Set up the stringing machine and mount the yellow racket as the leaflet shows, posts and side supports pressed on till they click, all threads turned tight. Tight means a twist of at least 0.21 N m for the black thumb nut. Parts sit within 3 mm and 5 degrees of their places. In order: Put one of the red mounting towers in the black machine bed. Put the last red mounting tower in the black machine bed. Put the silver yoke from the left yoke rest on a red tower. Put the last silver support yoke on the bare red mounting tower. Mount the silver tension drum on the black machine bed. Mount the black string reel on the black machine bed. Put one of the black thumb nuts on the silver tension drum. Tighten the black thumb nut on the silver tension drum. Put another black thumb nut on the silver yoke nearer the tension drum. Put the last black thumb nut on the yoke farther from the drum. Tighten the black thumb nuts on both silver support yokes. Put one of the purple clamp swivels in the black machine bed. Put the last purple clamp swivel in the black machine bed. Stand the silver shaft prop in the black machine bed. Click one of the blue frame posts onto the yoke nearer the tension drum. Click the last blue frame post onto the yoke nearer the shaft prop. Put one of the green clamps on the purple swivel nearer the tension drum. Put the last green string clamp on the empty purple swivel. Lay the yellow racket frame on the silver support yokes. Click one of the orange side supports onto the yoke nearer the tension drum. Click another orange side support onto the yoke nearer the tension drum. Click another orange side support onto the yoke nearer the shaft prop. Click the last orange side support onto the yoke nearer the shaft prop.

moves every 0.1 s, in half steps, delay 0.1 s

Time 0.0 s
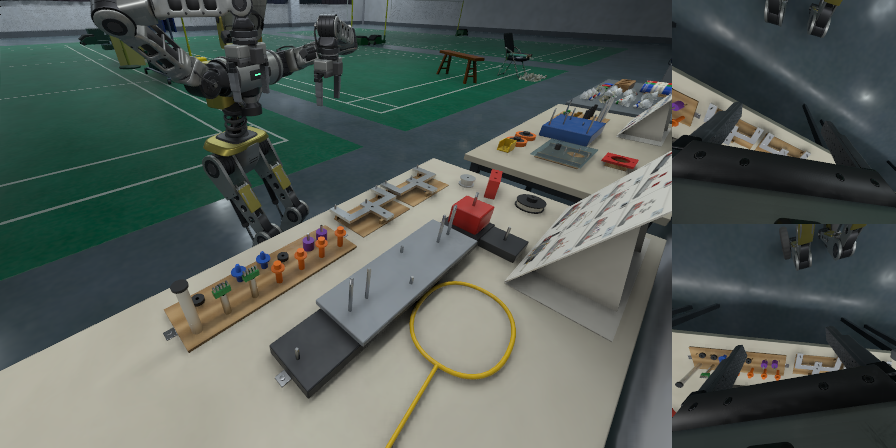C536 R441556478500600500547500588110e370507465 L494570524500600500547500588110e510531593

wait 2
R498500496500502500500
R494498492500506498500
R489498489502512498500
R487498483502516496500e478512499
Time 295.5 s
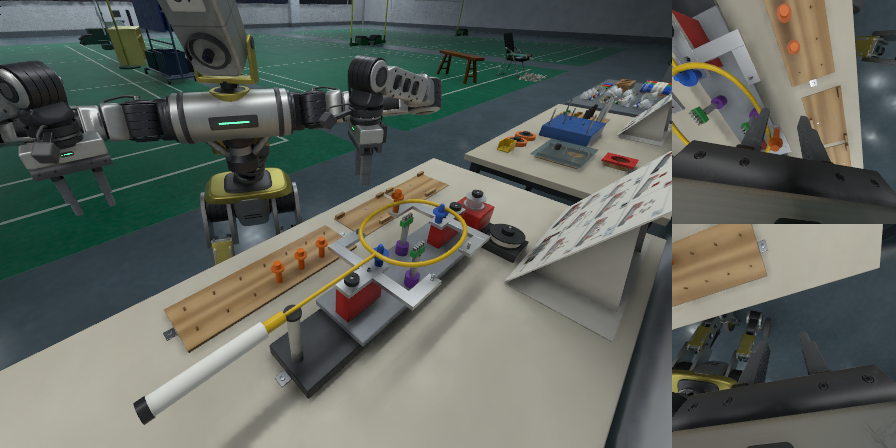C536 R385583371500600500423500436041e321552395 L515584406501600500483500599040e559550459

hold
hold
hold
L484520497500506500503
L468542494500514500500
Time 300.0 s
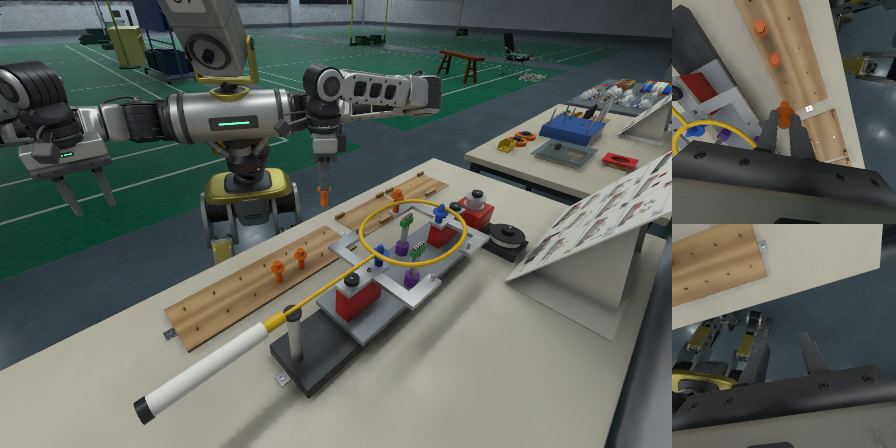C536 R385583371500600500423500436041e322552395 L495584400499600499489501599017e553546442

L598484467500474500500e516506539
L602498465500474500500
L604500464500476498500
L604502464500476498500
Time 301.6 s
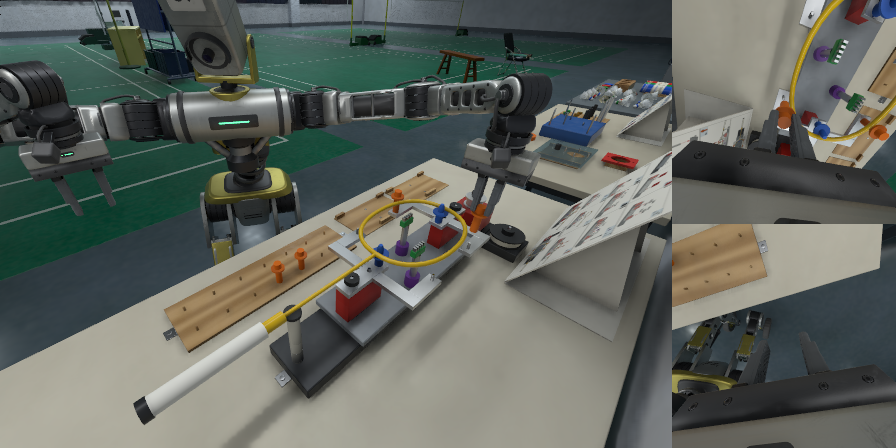C536 R385583371500600500423500436041e322552395 L573586374499600499427500568017e554549442

hold
hold
hold
L500502500
L500504500500500498500
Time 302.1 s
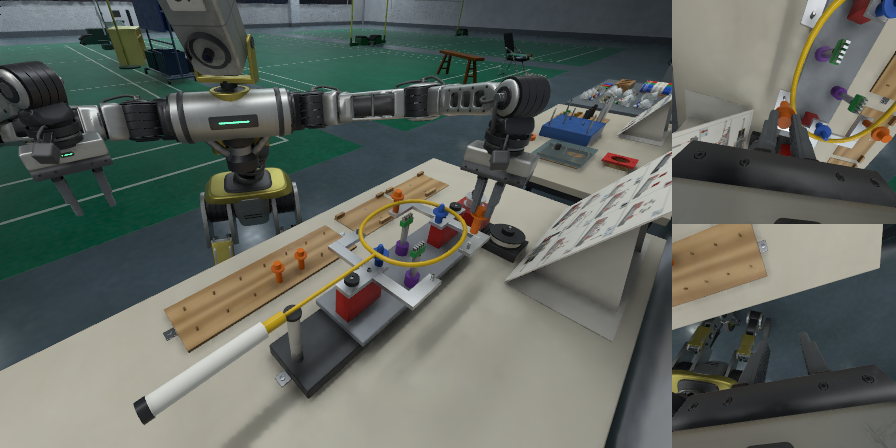C536 R385583371500600500423500436041e322552395 L573586374499600499427500568017e554549442

L500506502
L498508502500500498500
L498510500
L500510500
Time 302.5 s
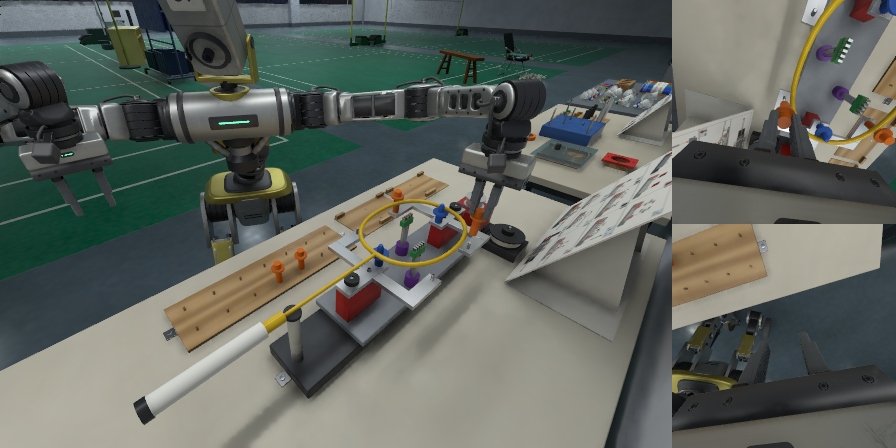C536 R385583371500600500423500436041e322552395 L572588374501600499427501568017e554550443

L500510500
L500510500
L500510500
L500510500
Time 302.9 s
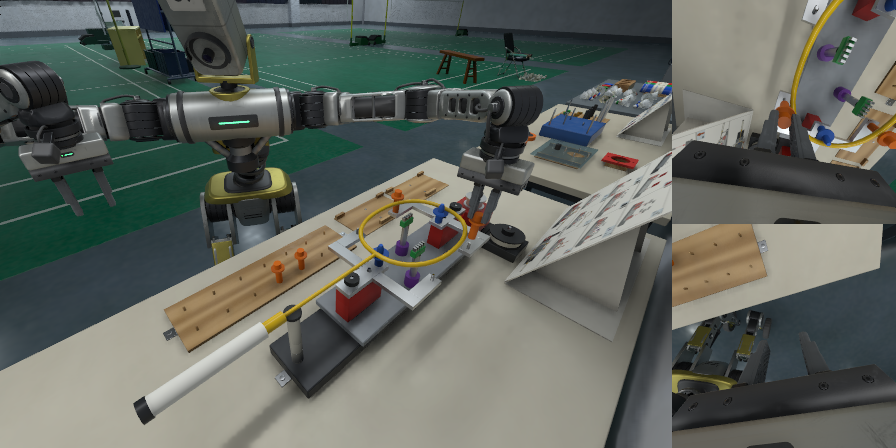C536 R385583371500600500423500436041e322552395 L572590374501600499427501568017e555551443

L500510500
L500512500
L500512500
L500510500
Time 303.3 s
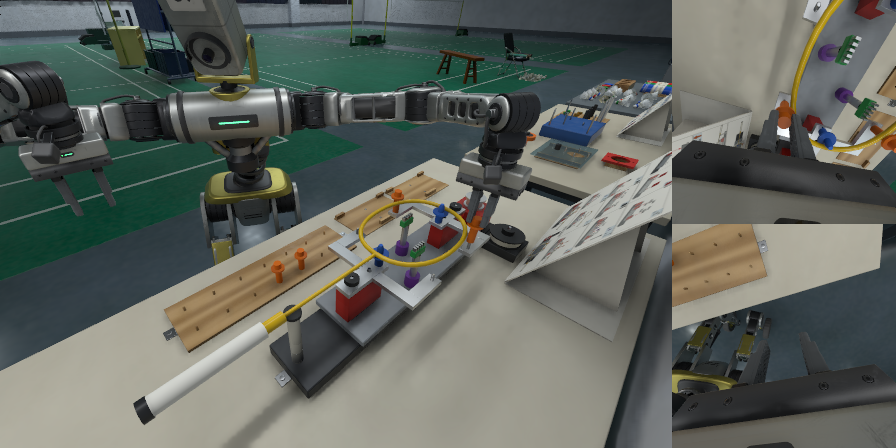C536 R385583371500600500423500436041e322552395 L572593374501600499427501568017e555552443

L500510500
L500510500
L500510500
L500512500
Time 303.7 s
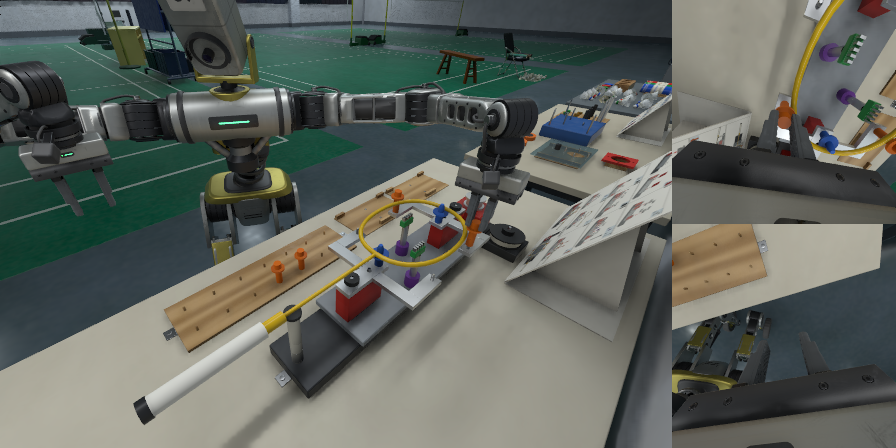C536 R385583371500600500423500436041e322552395 L572595374501600499427501568017e555553444

L500512500
L500510500
L500508500
hold
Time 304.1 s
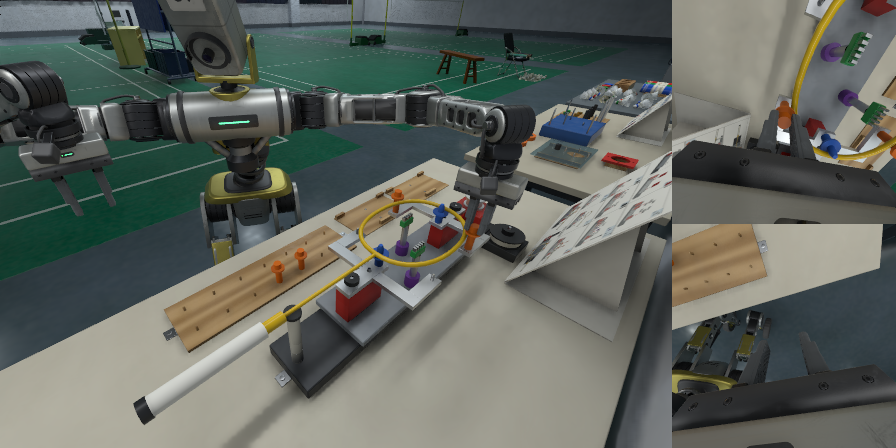C536 R385583371500600500423500436041e322552395 L572597374501600499427501568017e555554444

hold
Re502508498 L500508500e498512500
L500514500
L500518500
L500522500
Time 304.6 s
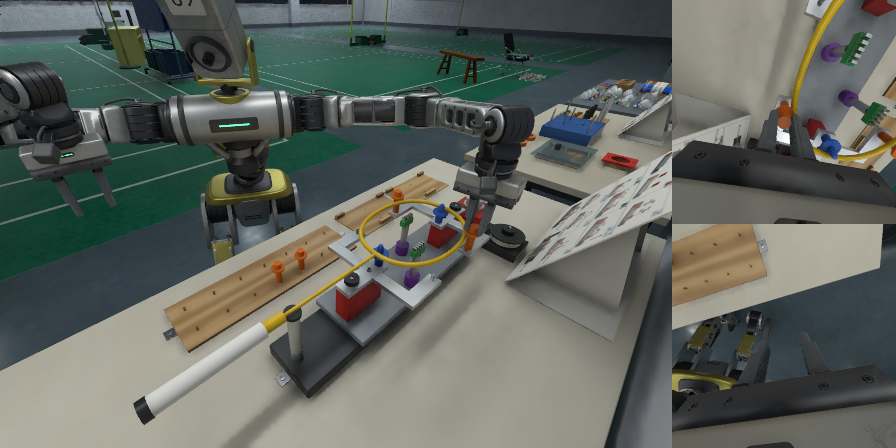C536 R385583371500600500423500436041e322553395 L572597374501600499427502568017e555555444

hold
hold
L500508500
L500498500
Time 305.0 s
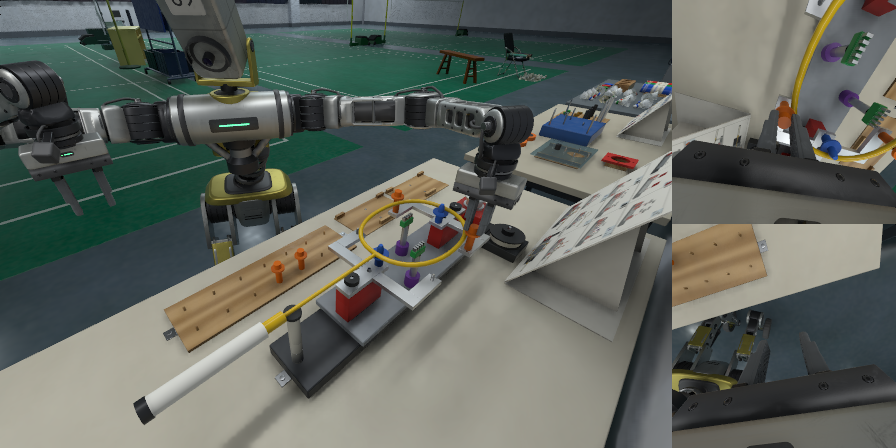C536 R385583371500600500423500436041e322553395 L572597374501600498427502568017e555555444

L500496498
hold
hold
hold
L498496500500500500525
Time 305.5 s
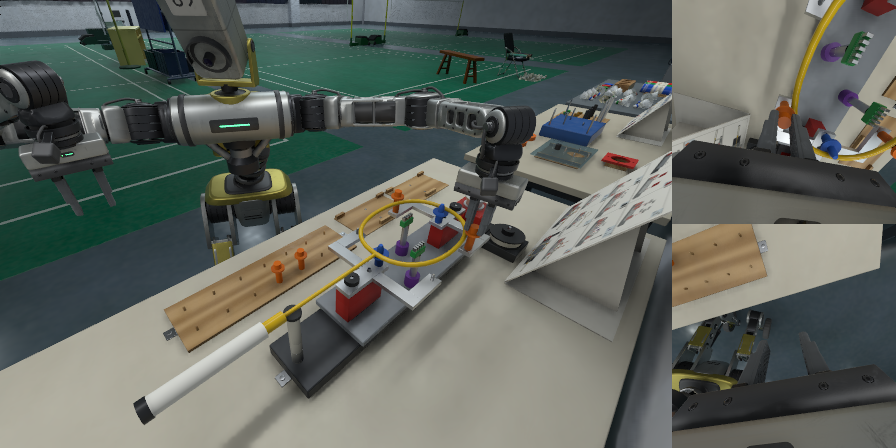C536 R385583371500600500423500436041e322553395 L573597374501600499426501568017e555555444

hold
L500496500
hold
L500498500
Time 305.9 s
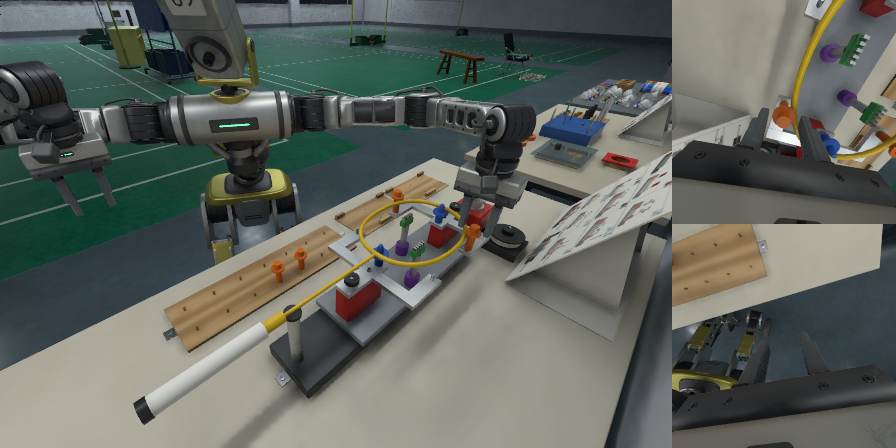C536 R385583371500600500423500436041e322553395 L572596374501600499427501568042e555555444

L490480503500504500500
L474462505500510500500
L443470511500518500500
L413488515500526500500
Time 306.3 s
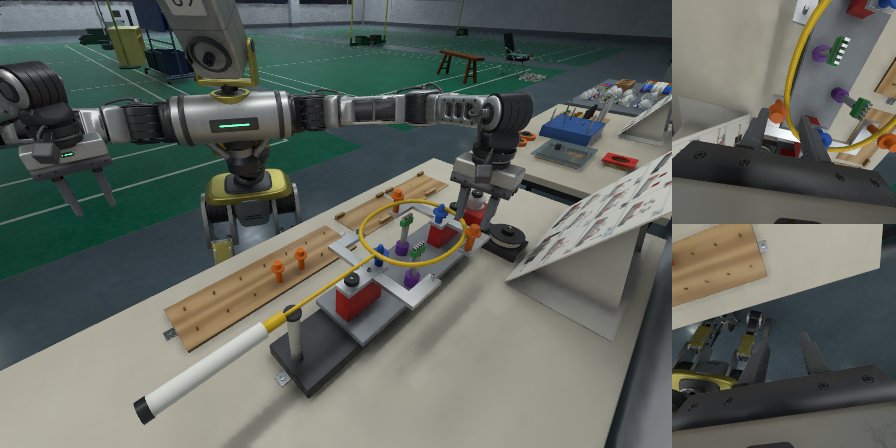C536 R385583371500600500423500436041e322553395 L566591375501600499432501573042e555553445

L401502517502530500500
L399506517502530500500
L397508517500530502500
L397508517500530502500e500496502
